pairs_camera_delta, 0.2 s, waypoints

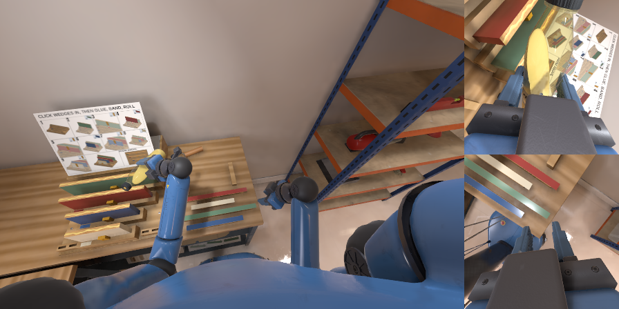R 131 173 694, -34 32 88, 60 -65 47, 36. L -350 56 701, -81 5 59, -38 -81 -45, 56. Base. Camera 841, 0 -58 -81

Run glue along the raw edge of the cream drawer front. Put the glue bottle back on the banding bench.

R: position x=+0 y=-1 z=+0 rotation rx=+0.2 ry=-0.2 rz=+0.1 | L: position x=+90 y=-65 z=+47 rotation rx=-7.1 ry=-2.1 rz=+31.7 grip=-3 | base forward=+0 left=+0 turn_left=+0.0
